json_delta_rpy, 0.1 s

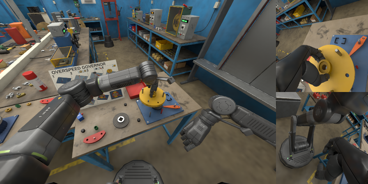R 213 -244 97, 2 2 -100, -65 76 1, 20, tips 16 23 107, 17 71 108, 6 44 74, -10 40 66, -21 39 60. L 483 -96 155, -9 1 -100, -92 39 8, 38, tips 15 -19 124, 24 -73 126, 6 -72 125, -10 -43 56, -22 -42 51. Base. Head 0 45. Camera 75 -3 576, 70 0 -71, 0 -100 0

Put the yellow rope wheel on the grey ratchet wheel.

{"left": {"position": {"x": 1.9, "y": -11.4, "z": -4.0}, "rotation": {"roll": 0.0, "pitch": 0.1, "yaw": -0.2}, "grip": 0.24}}
